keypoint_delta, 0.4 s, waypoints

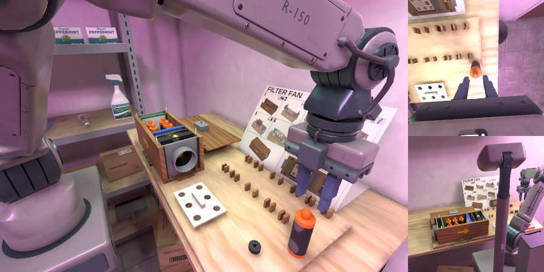R 185 245 258, 0 100 0, 49 0 -87, 32. Base. Camera 416, -2 42 91, 100 4 0

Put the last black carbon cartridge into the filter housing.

R496538501503501500503501500 B500500500
